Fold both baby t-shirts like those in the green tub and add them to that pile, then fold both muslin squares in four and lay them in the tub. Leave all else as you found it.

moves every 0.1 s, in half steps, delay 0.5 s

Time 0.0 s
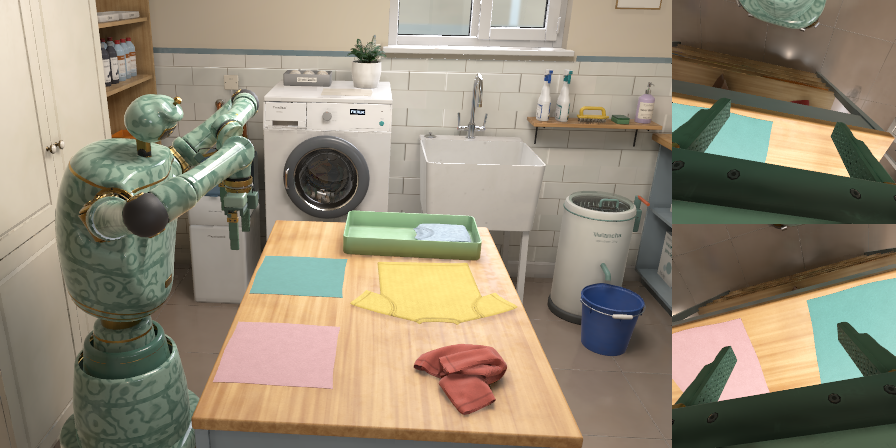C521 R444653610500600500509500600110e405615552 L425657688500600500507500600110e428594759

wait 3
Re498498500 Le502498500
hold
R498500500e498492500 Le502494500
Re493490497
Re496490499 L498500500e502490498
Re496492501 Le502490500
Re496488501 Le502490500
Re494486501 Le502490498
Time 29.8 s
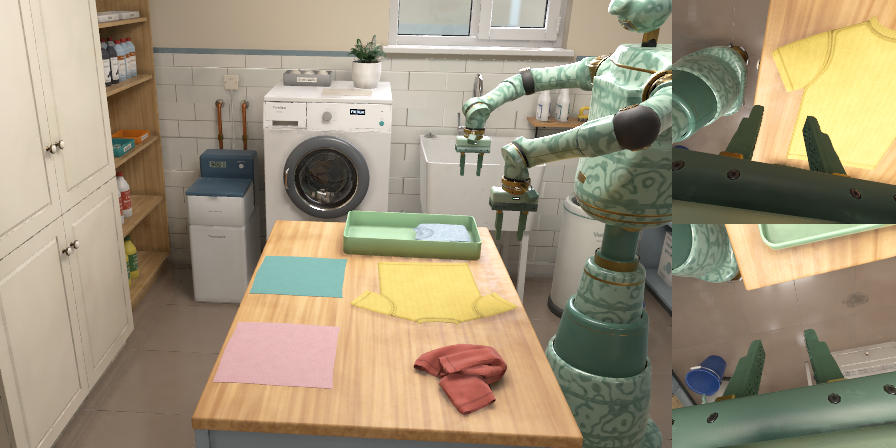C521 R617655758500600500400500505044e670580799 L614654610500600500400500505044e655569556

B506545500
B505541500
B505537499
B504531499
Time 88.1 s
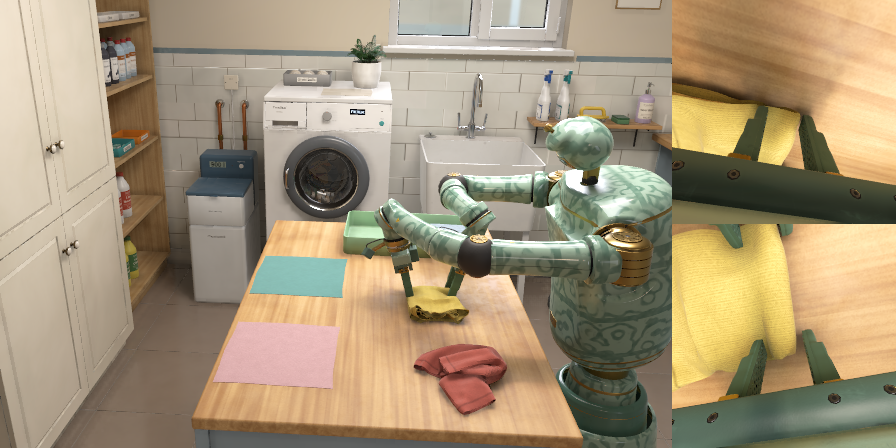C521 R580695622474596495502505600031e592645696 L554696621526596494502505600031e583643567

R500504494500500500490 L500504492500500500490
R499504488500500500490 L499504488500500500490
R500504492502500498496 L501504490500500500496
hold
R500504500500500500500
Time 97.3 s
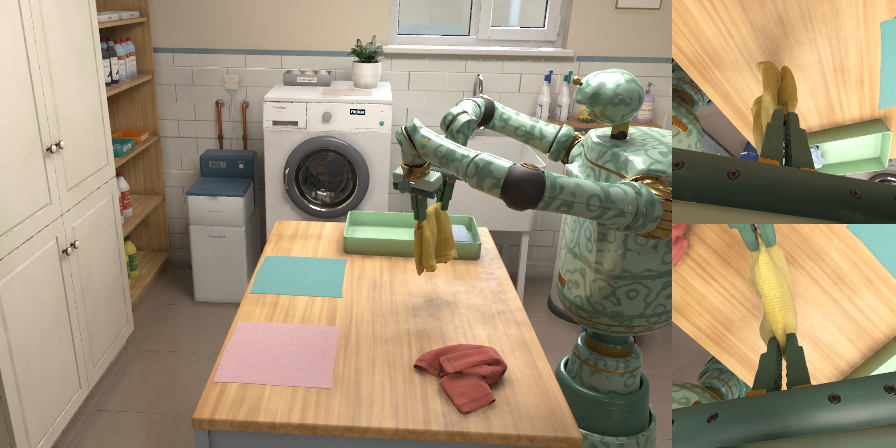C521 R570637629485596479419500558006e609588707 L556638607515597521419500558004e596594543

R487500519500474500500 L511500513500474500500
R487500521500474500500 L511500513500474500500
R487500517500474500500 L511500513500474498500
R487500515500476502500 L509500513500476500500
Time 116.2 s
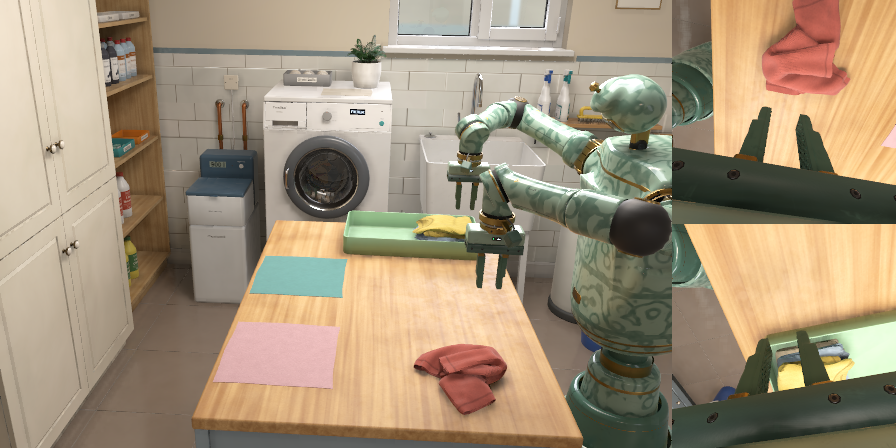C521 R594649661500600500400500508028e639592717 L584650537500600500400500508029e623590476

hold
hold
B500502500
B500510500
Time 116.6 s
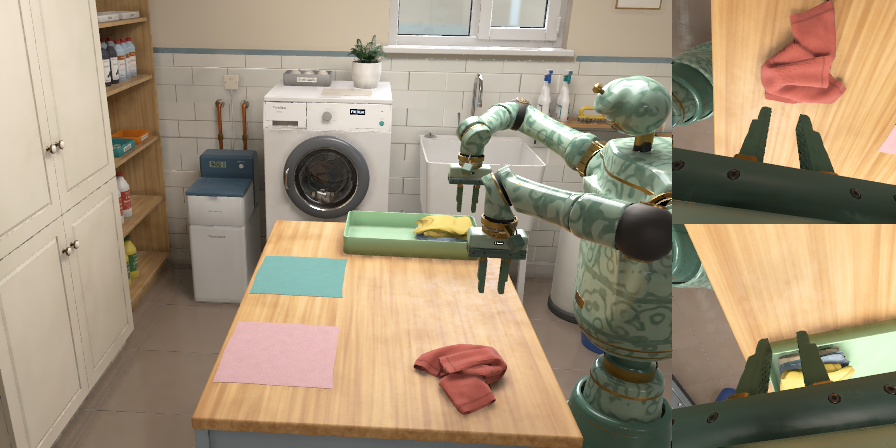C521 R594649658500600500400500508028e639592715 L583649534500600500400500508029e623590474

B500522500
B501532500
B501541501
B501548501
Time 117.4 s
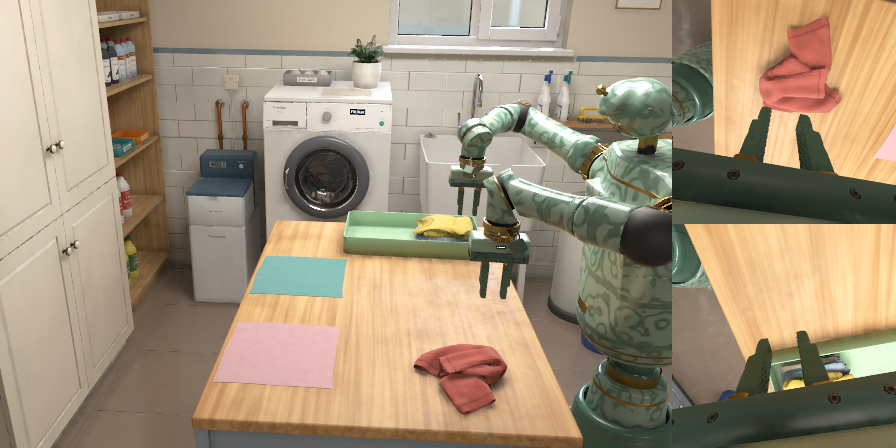C521 R593649647500600500400500508028e637592701 L583649523500600500400500508029e622590460

B501532501
B500522501
B500510500
hold
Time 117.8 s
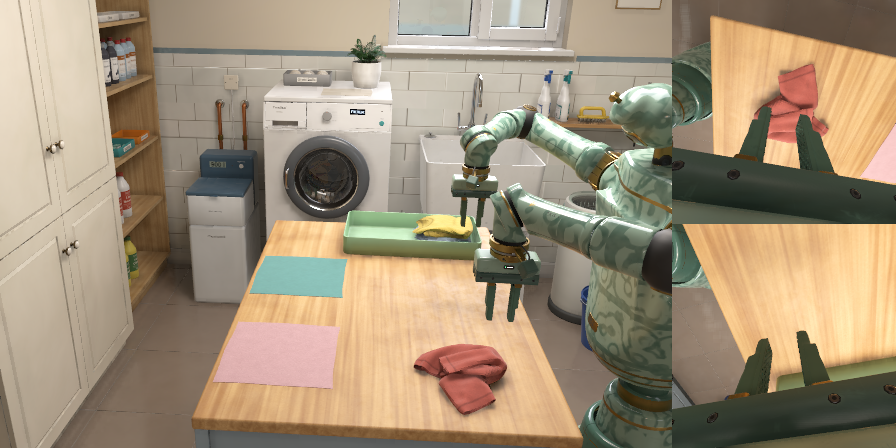C521 R591649622500600500400500508028e636592680 L581649498500600500400500508029e621590438

hold
hold
hold
hold
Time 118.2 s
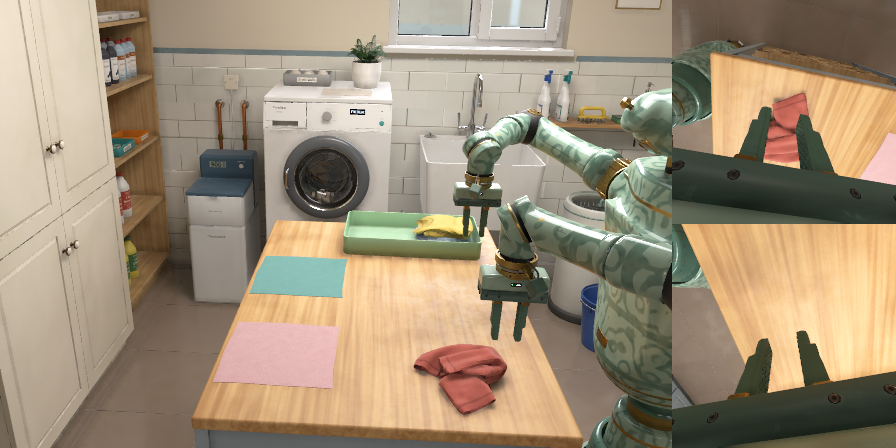C521 R590649612500600500400500508028e635592670 L580650488500600500400500508029e620590428

hold
R499506488498500500540 L496506504500496500512
R496512470496500500540 L493514508502492500500
R493518454494500500528 L487522513504488500500
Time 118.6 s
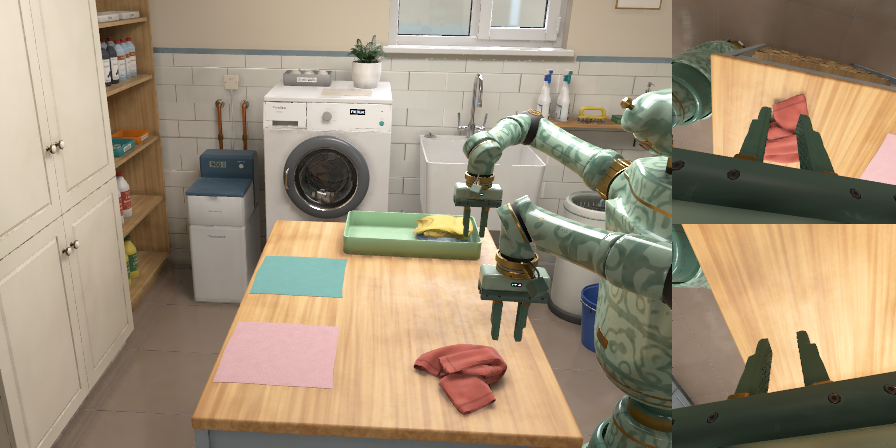C521 R590649613500600500400500508028e635592670 L580649488500600500400500508029e620590428

R492524444494500500500 L483528517506484502500
R492528440492500501500 L481532519506482502500
R490528439492500501500 L483532519506482502500
R492528442492500501500 L483532519506482502500
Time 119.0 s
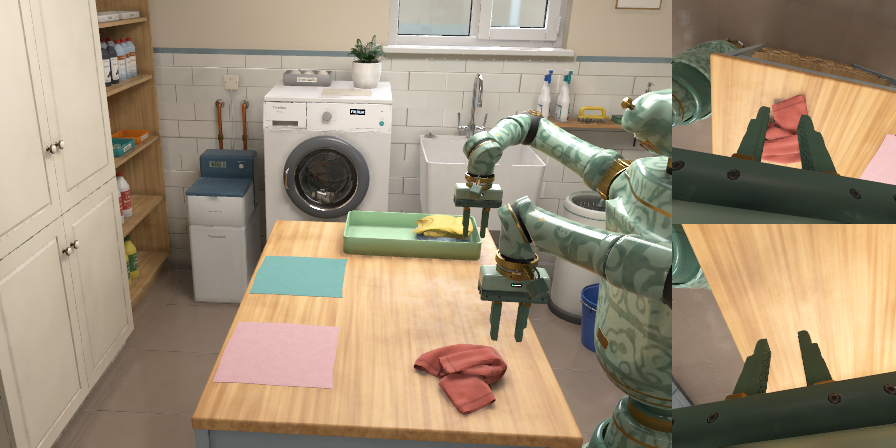C521 R590650611500600499400500508062e633592668 L579650489500600500400500506041e619591429

R492530440492500503500 L483534519506482502500
R492532442492500503500 L485532519504484502500
R494532442490500501500 L485532519504484502500
R494532442490500501500 L485532521506482502500
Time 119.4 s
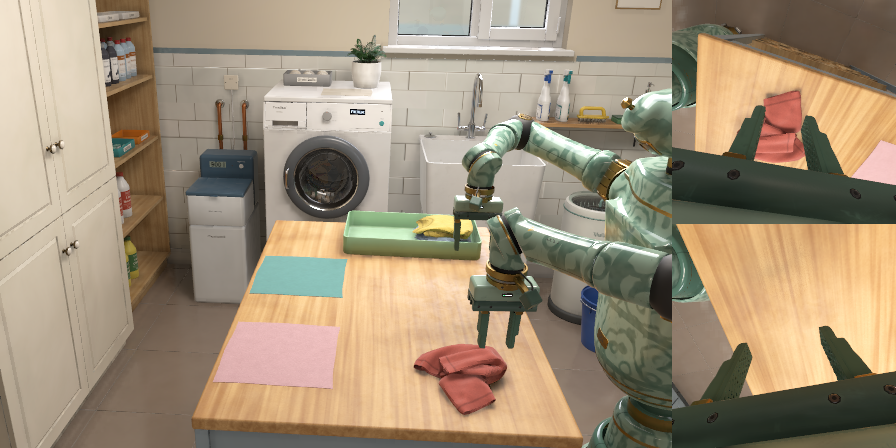C521 R588656599500600494400500508074e624595662 L576657493500600504400500494041e615594431

R494532444492500501500 L487532521506482502500
R494534444492500501500 L487534519506482502500
R494534444492500503500 L487534519506484502500
R496534444492500503500 L487532521504486502500
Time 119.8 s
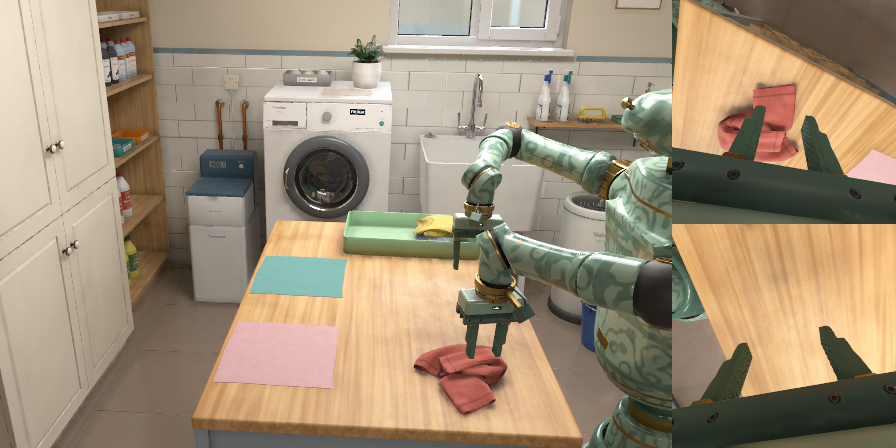C521 R586663585499599489400500508074e616600655 L572665497498600507402500481041e612597434

R496534444492500501500 L489534521504488502500
R497536446 L489534521502492502500
R497538446 L489534521
R497540446 L491536521502500500500
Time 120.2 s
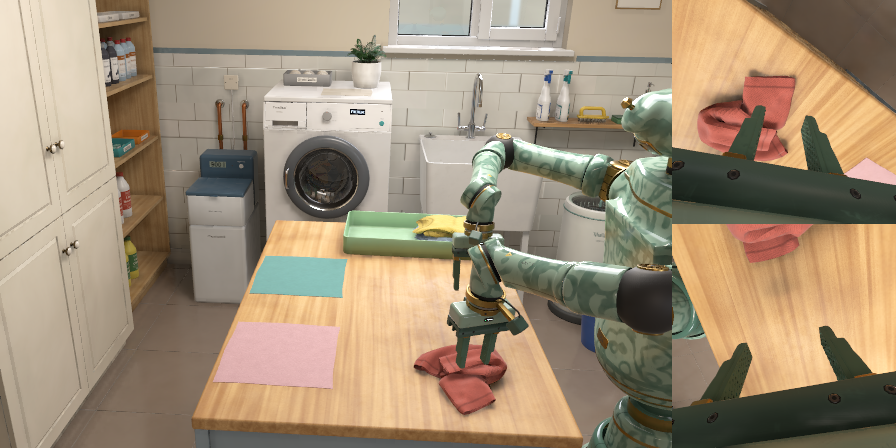C521 R584672571499598483400500508074e610606648 L568674502496599511406500466041e608601437

R497538450 L491534521
R497532460 L493526516
R500522472 L497518512
R501510486 L499510508
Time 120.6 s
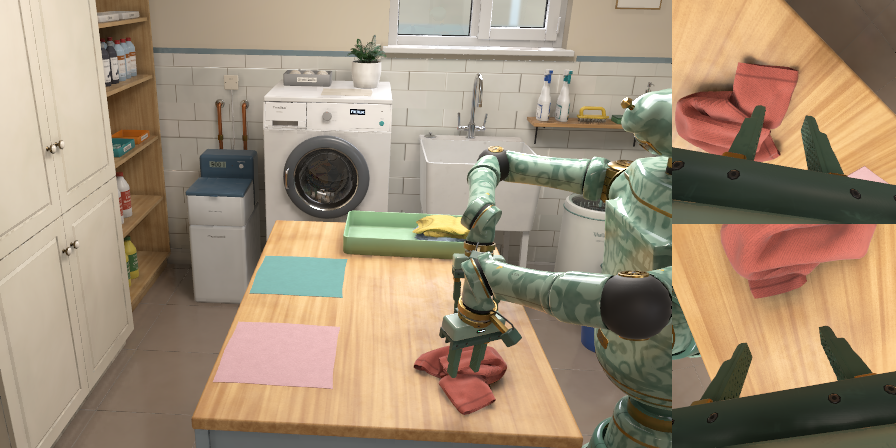C521 R583679561499598479400501508074e605613638 L566680506494599512408500460041e605605441

hold
R500500500
hold
hold
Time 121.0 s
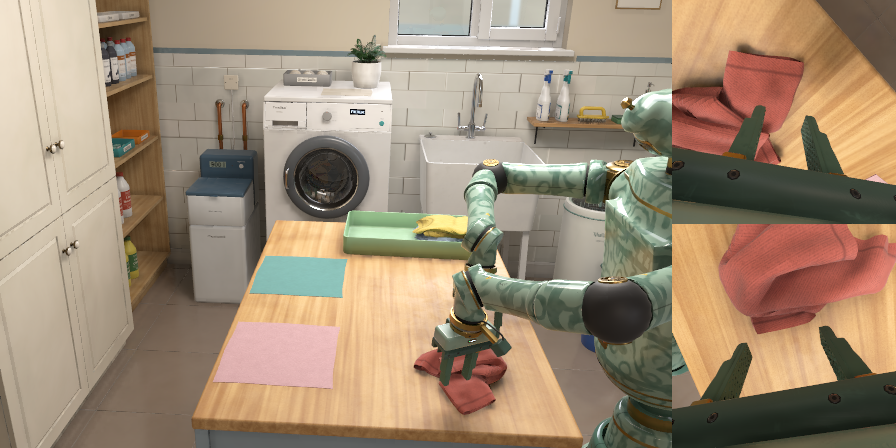C521 R582687551499598479400501508074e602618629 L564687510495599513408501460041e602609445

hold
L502498498
R502498500
hold
L500498500
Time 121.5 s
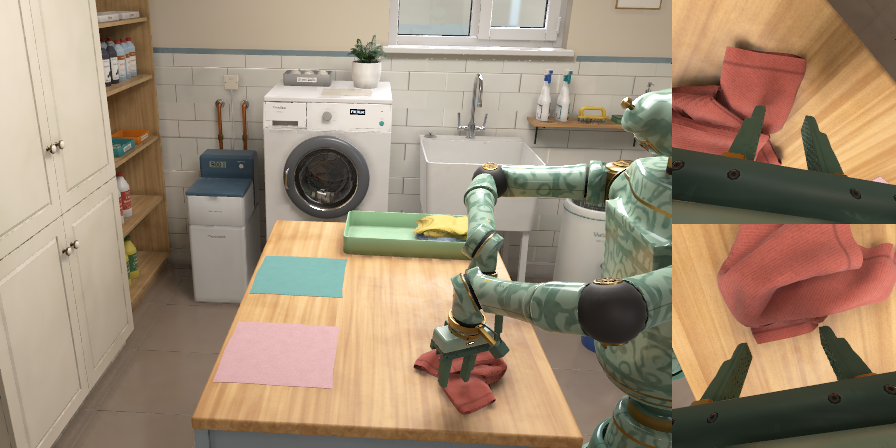C521 R582688549499598479400500508074e601618629 L564688510495599513408500460041e602609445

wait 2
R500504496 L504504502
R497512492 L508512503
R497520492 L510520505
R497524492 L512524505e496504506
R498524494 L510526503e496506506
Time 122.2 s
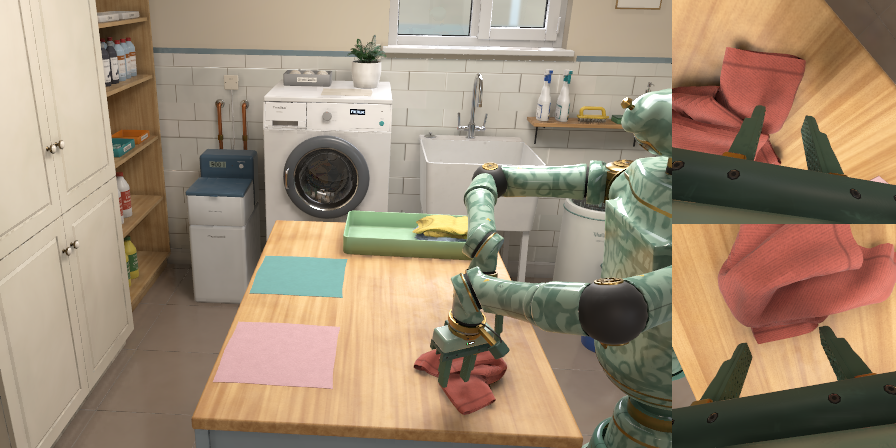C521 R582688549499598479400500508074e601618629 L564688510495599513408500460041e602609445

R500526496 L506526504
R500522498 L504522502
R500516498 L502516500
hold
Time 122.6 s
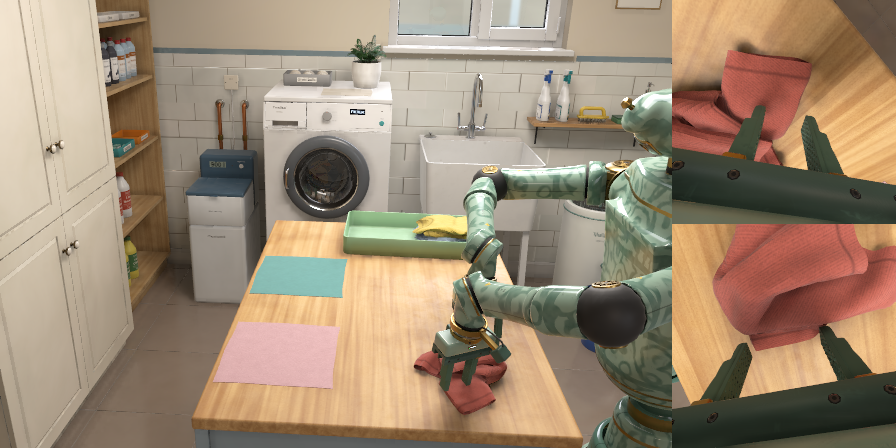C521 R582692548499598479400501508074e601621627 L566692511495599513408500460041e601611445

hold
hold
hold
R500502500500500502490 L506504502498500500490
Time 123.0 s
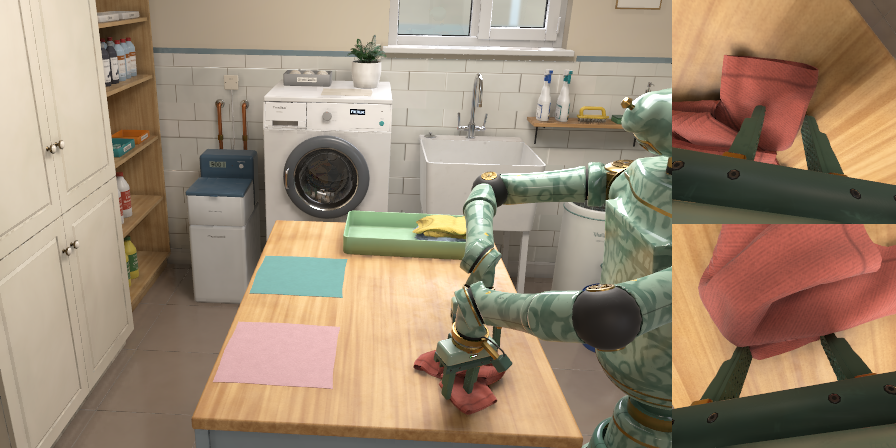C521 R581697547499598479400500508074e601624625 L567696512495599513408500461041e601613446

R500502500500500502490 L512502503
R500502502500500500490 L510502501
R500502502500500500492 L504502500
hold
hold
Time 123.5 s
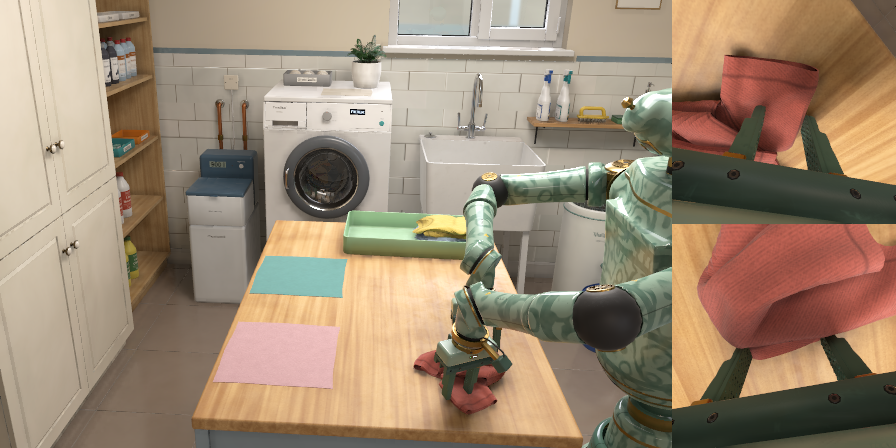C521 R581697547499598479400500508074e601624625 L567696512495599513408501460040e601613446

hold
hold
R500502500500502500490 L508502501500500500490
R500502500500502500490 L512502505500500500490
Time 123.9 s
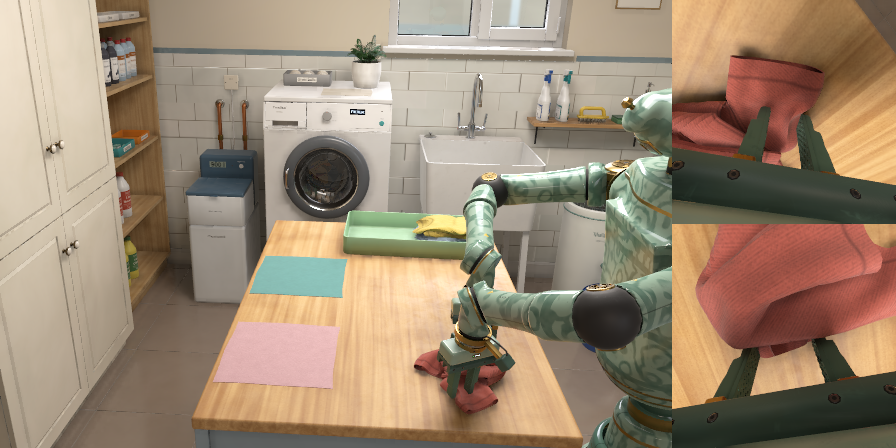C521 R581697547499598479400500508056e601624625 L568696512495599513408500461030e601613446

R502502500500500502490 L508502503500500502497
R502502500500498502490
R500502500500500500496
hold
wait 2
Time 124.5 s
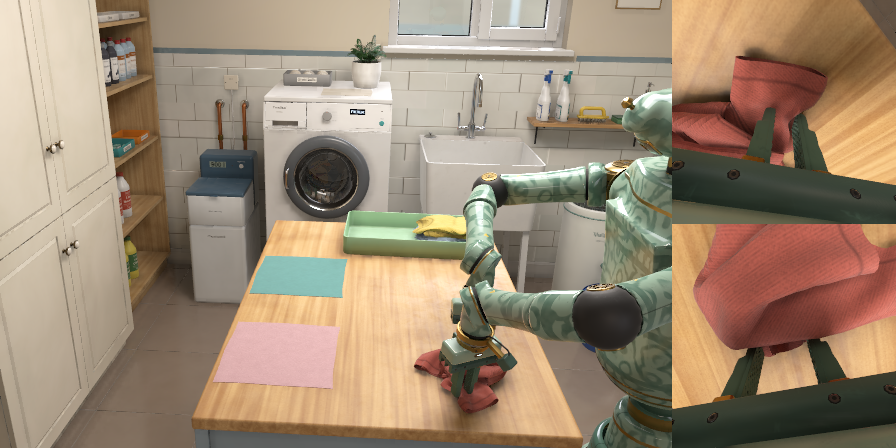C521 R581696547498598479400500508036e601624625 L570696513494599513408500461018e601613446

hold
R500502502500500500490 L504502500500498500491
R500502502500500500490 L506502502500498500491
R500502500500500502490
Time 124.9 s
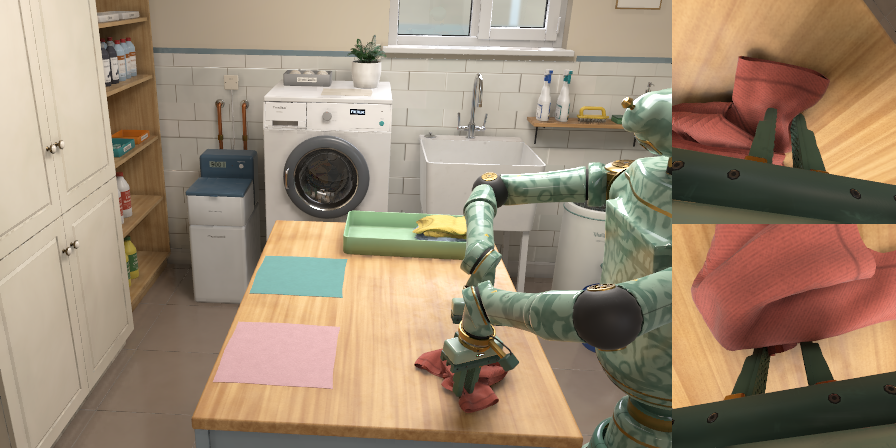C521 R581696547499598479400500508033e601624625 L570696513494599513408500461017e601613446

R500502500500500502490 L502502500500500500495
R500502502500500500493 L502502500
R500502502500500500494
hold
hold
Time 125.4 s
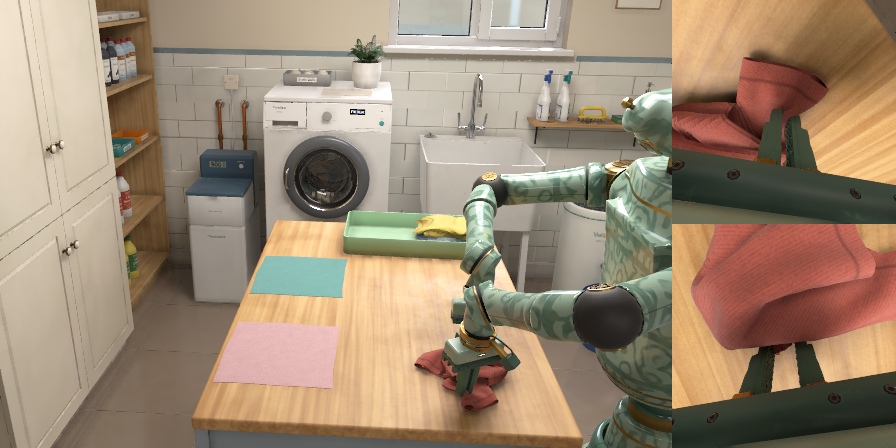C521 R581696547498598479400500508014e601624626 L570696513494599513408500460007e601612446

hold
hold
R501492508 L500490500500504498500
R499480518 L498476502498508498500
R496466526 L496462502498510500500
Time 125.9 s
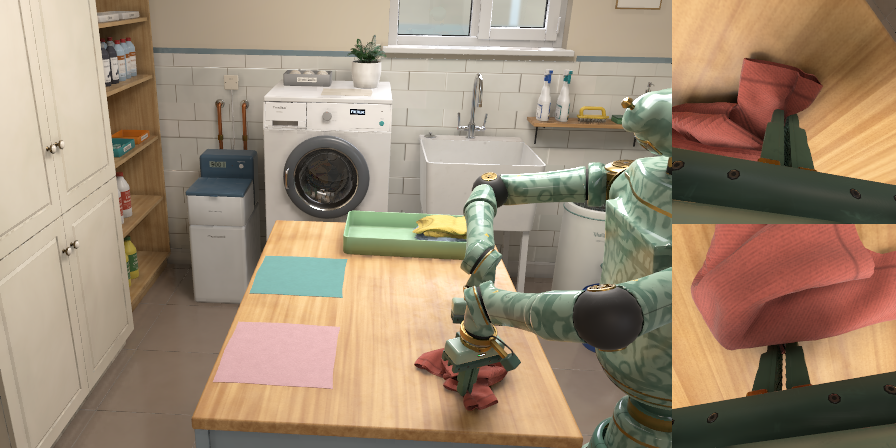C521 R581696547498598479400500508006e601624626 L570696513494599513408500460003e601612446

R494456532 L494452502500512500500
R492452535 L492448503500514500500
R490452533 L492448505500514500500
R488452533502500502500 L490450505500514504500
R486454533502500506500 L488454505500514506500
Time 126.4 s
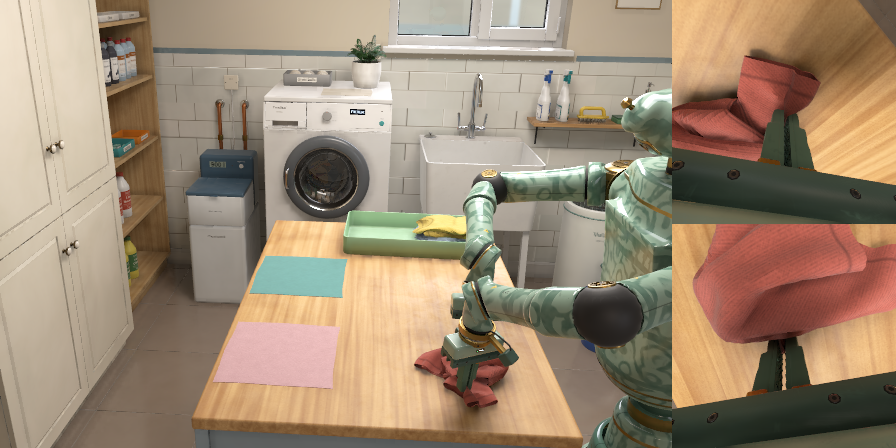C521 R581692551498598479400500508006e602621629 L570692514495599513407500464003e601610446

R484454533503500510500 L488454507501512508500
R482454533503500510500 L488456507501512508500
R478456533501502510500 L488458507501512508500
R478456531501502510500 L486460507503512508500
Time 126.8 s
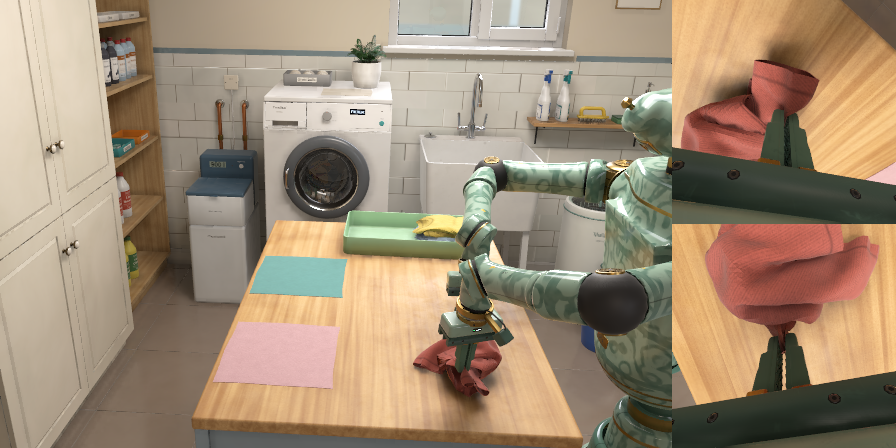C521 R578681559497598479400498508006e604614636 L567679514495599514403498476003e602605445

R478454531503500510500 L487458509503514508500
R478456531503500508500 L487456509501514508500
R478454531501502510500 L485456509501512510500
R478454531501502510500 L485456509501512510500
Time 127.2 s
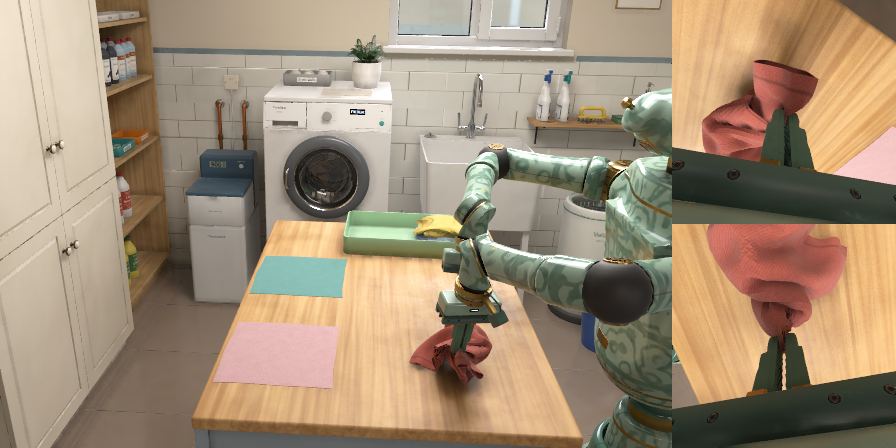C521 R574672565490597480401492509006e607607642 L565671516491599515402494484003e603601445

R480454529503500510500 L489456509501510508500
R480454527503500510500 L487454511501508510500e502474506
R480452529503502508500 L487452511499506512500
R482452529505502508500 L487452511499504512500
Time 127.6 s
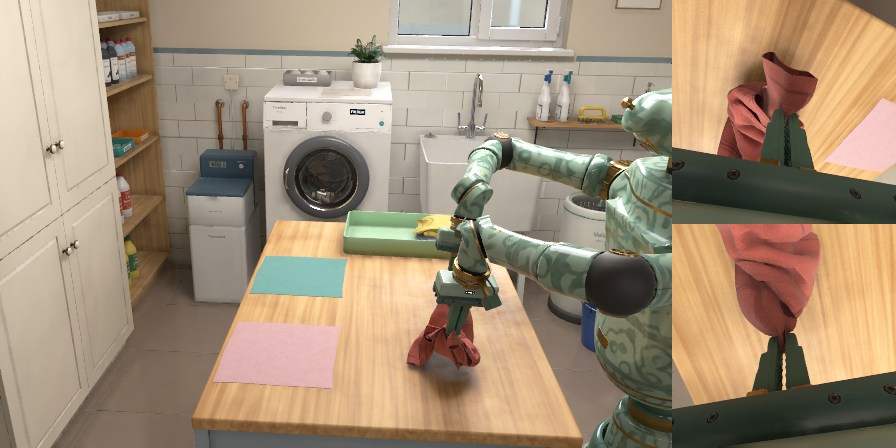C521 R569662572482597481402484510006e610601647 L561661518486598517401487493003e603597445

R482452529505502510500 L487452511499504512500
R480450527503502510500 L487452511499504512500
R482450527503500510500 L487450513499504512500
R484452527503500510500 L487450513499504512500
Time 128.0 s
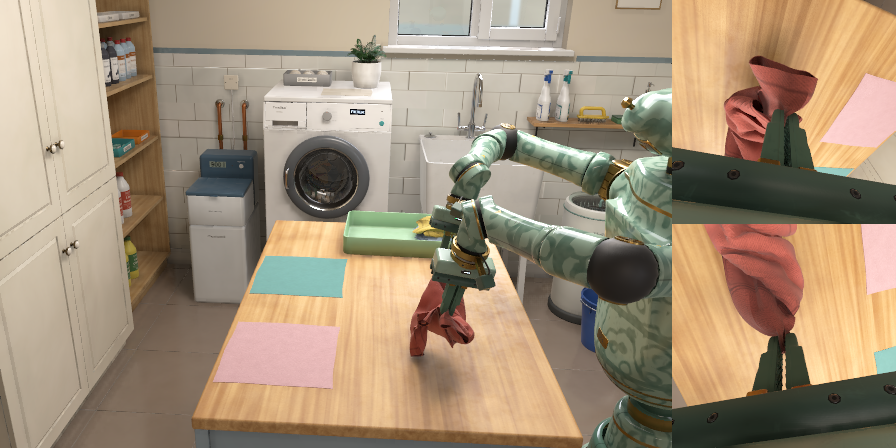C521 R564652579476595483403477510006e614596651 L558651520480596518402480500003e603592447

R487462521503502508500 L491462511501504510500
R491472515 L493472508501502508500
R494486506502500502500 L496484502
hold
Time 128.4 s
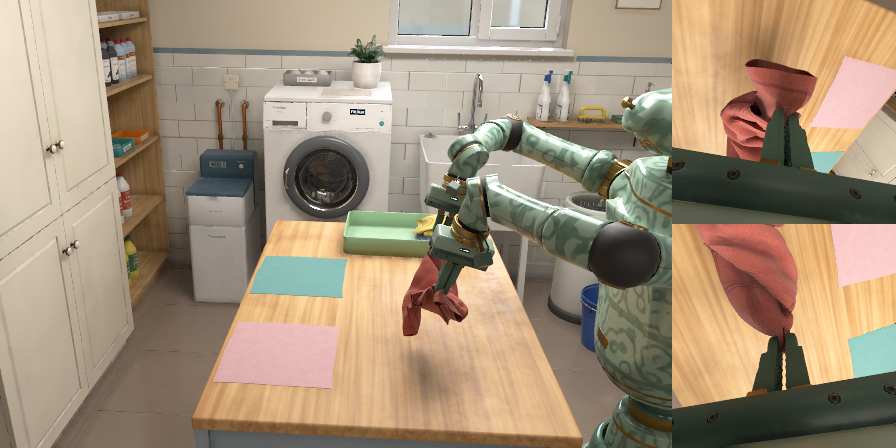C521 R560641585469594485405470510006e617591653 L554641522472594518404471503003e604588449

hold
R502498500
hold
hold
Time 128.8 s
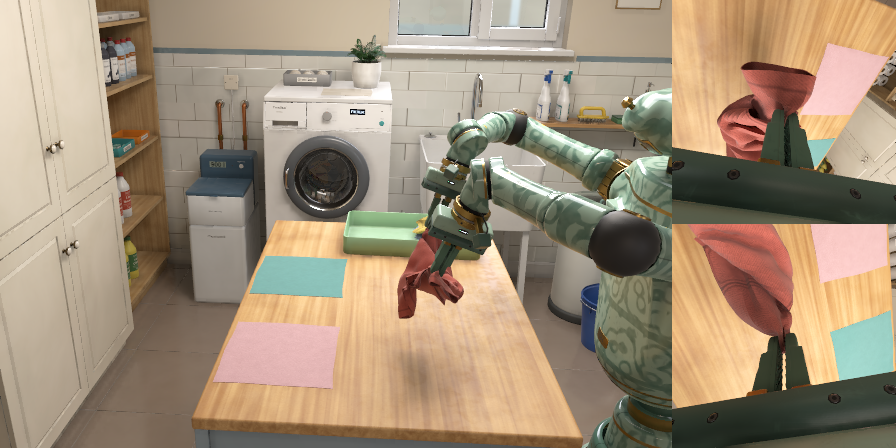C521 R558634589465593487406467510006e619588654 L552634524467593518406466504003e604585450

hold
hold
hold
hold
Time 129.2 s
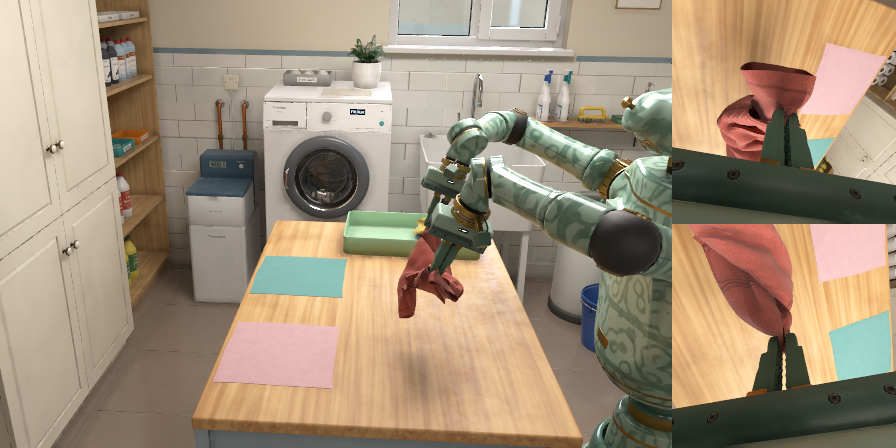C521 R558634589465593487406466510006e619588654 L552634524467593518406466504003e604585450

hold
R502492500 L502492500
R502482500e504484500 L502480500e502492502
R502470500500500502500e506472498 L502470500e502484502
R504460500e508464497 L504462500e504474504
R504452500e508462495 L504452500e504470504
R502450500e506460494 L502448500e504468504
R500452500e508458495 L500452500e506464504
R500456500e508460495 L500458500e504466504
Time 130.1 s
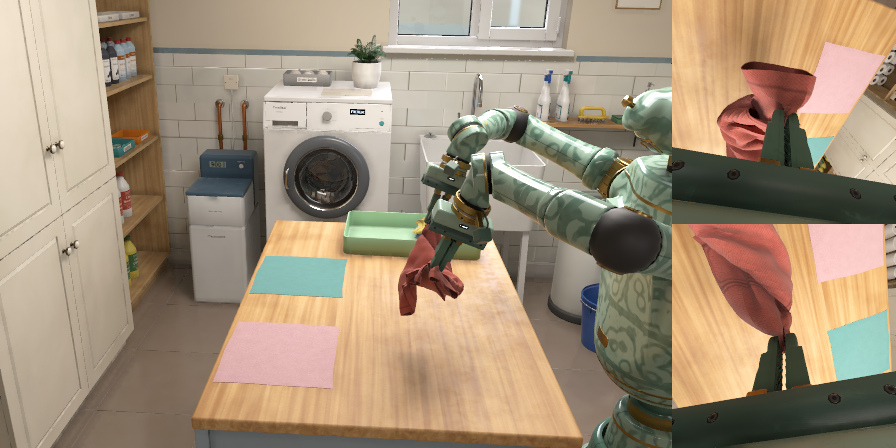C521 R558631589465593487407466510006e620585654 L552630524467593518406466504003e605583450

R502460500e506462496 L502460502500502502500e504468504
R500462500e506462496 L500462500e504466502
R500458500e506460496 L500458500e504464504
R500458500e506460496 L502458500e504464504
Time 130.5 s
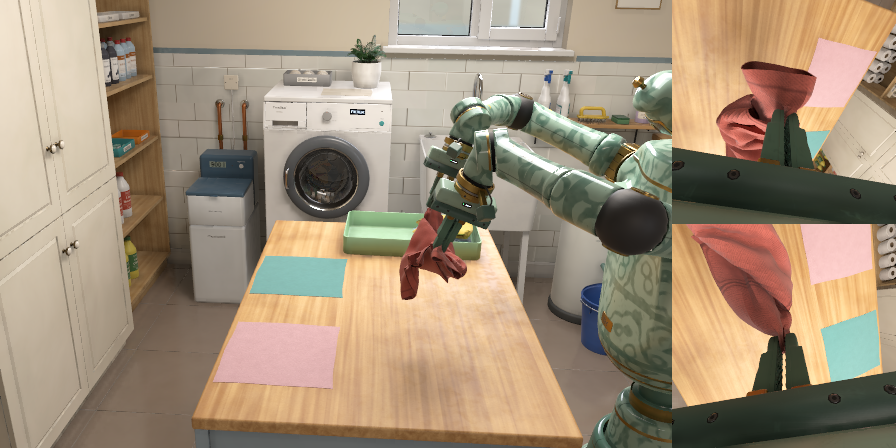C521 R558620589465593487407466510006e622575653 L553620524467593518406466504003e606576451

R502460500e506462496 L502460500e504466504
R502464500e504466498 L500464500e502470504
R500462500e504464498 L500462500e502468504
R500458500e504458496 L500458500e504464504
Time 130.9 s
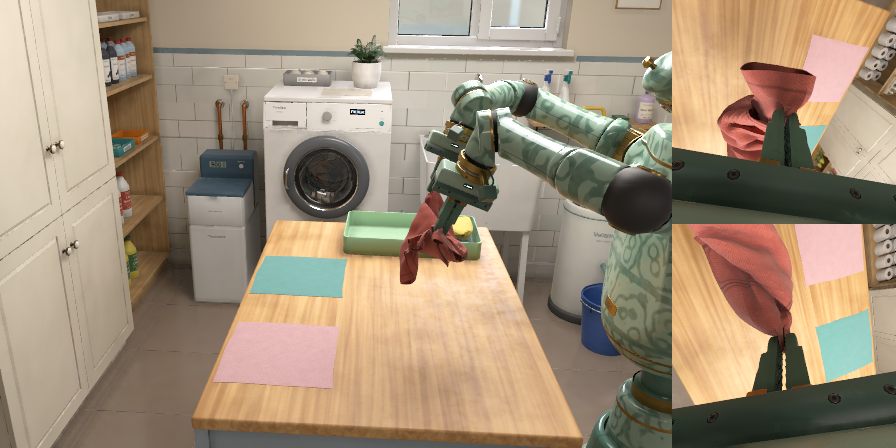C521 R558610589465593487407466510006e623567652 L553609524467593519406466505003e607568452

R502460500e504462498 L502462500e502466504
R502460500e504462498 L502460500e502466502
R500458500e504458496 L500456500e502464504
R500460500e504462496 L500460500e502466504
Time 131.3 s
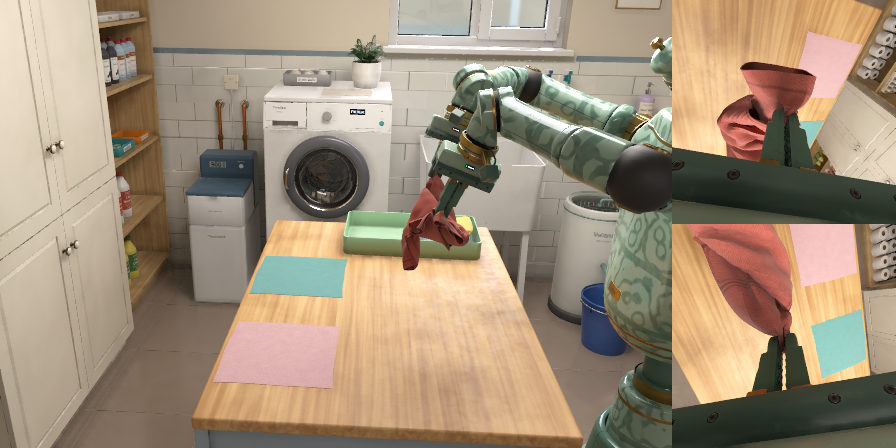C521 R558602589465593487407466510006e624558651 L553602524467593519406466505003e608561453

R500466500e502468498 L502468500e502472502
R500466500e502466498 L502466500500500500500e500472502
R500466500e502464498 L500466500e500472502
R502474500e500470500 L500474500e500476502
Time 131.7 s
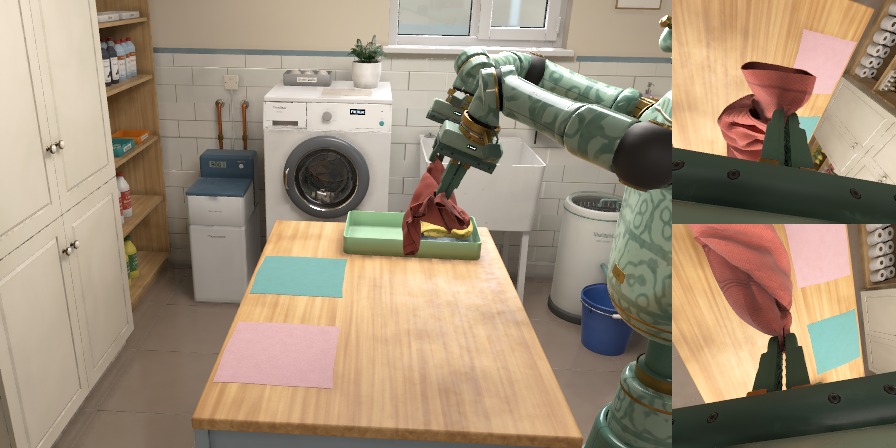C521 R558594589465593487407466510006e625549650 L553593524467593519406466505003e608553453

R502486500e500484500 L500488500e498490500
L500496500500500500500e498500502
R500500500
hold
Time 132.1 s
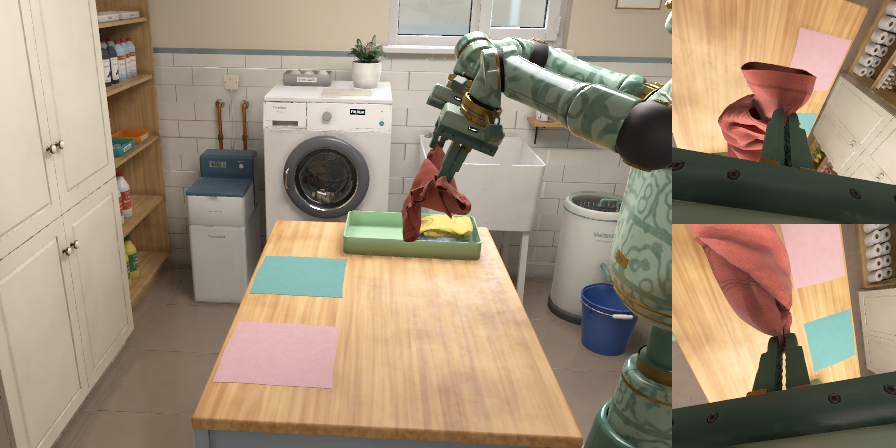C521 R558586589465593487407466510006e625542650 L552586524467593519406466505003e609546454

hold
hold
hold
hold
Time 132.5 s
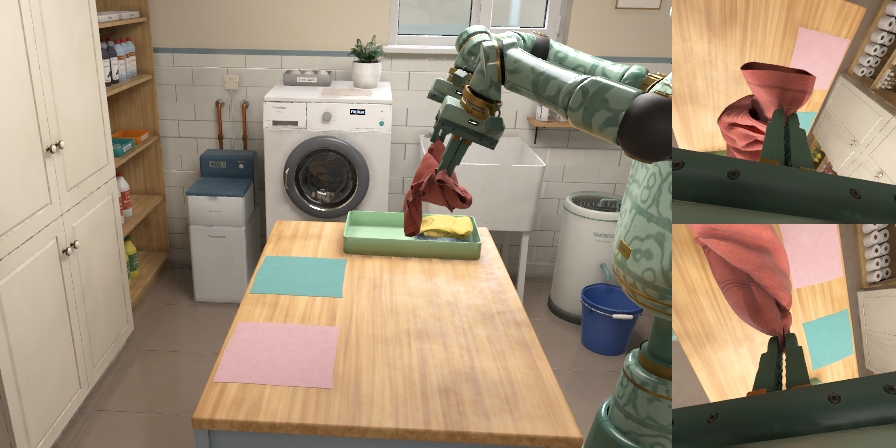C521 R558585589465593487407466510006e625540650 L552585524467593519406466505003e608545454

R502512496496500498500 L502498504
R504526494494500496500 L505496508502500500500
R505542492492498497500 L507496514504500500500
R505554488488498497500 L507494518504502500500
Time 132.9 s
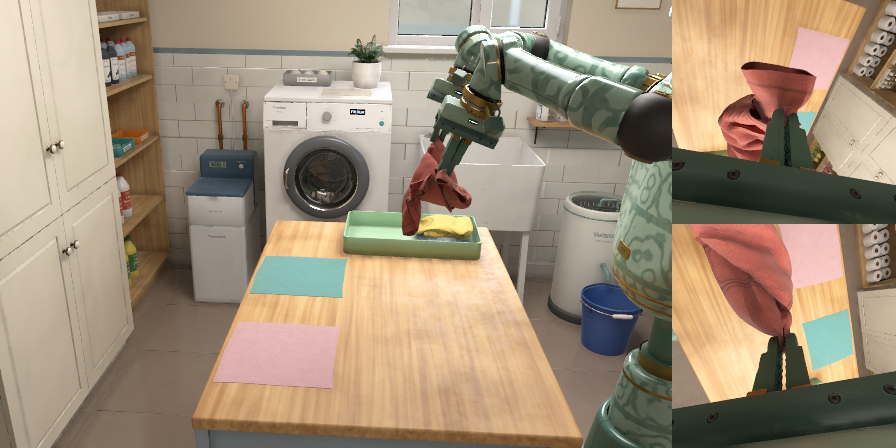C521 R558585589465593487407466510006e625540650 L552584524467593519406466505003e608545454

R505560488488498495500 L507494518504502500500
R505558488488496495500 L509496517506500500500
R505558486486496495500 L509496517506500500500
R505558486486498495500 L509494517504502500500
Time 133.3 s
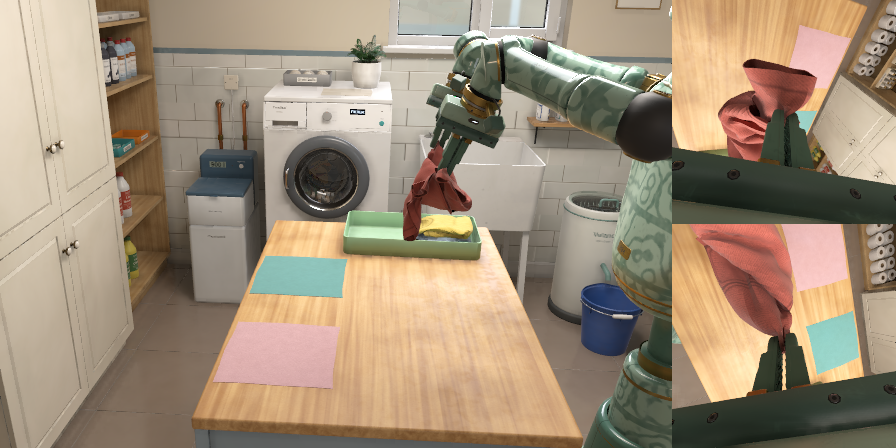C521 R558590588467593483406468511006e624544651 L553584526468592520406466504003e608545455

R505558488488498495500 L509494519504502500500
R505558488488498497500 L507496520506502500500
R505558488488498497500 L507496520
R505560486488498495500 L509494517504500500500
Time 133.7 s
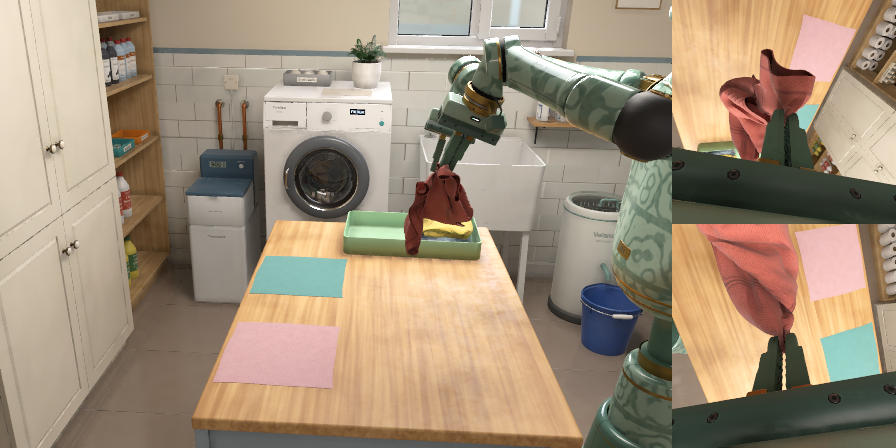C521 R559605584472592472404474512006e624554652 L555583530468592524406466503003e608545456

R505558486486498495500 L509494517506500502500
R505556488488498495500 L507496518506502502500
R503546490490498497500 L505496514504502500500
R503532492492498499500 L505496510
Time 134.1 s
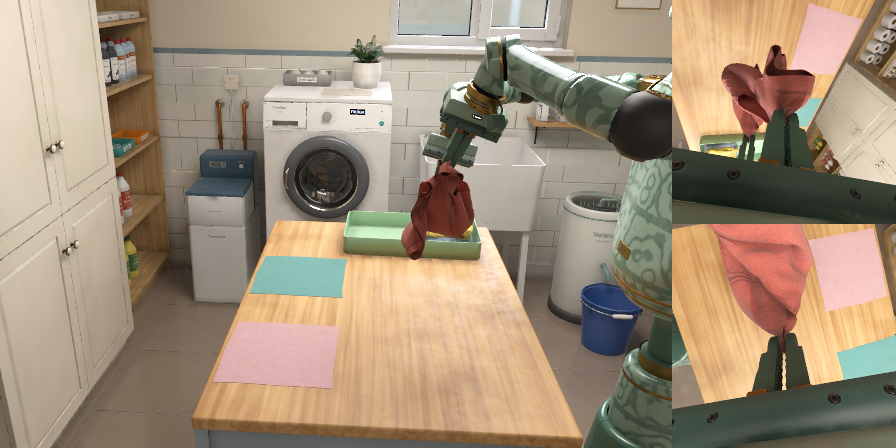C521 R560619581475590463403479513006e624563653 L556583535469591527406467503003e607545457

R504514496 L504498506502500500500
R502504500
hold
hold
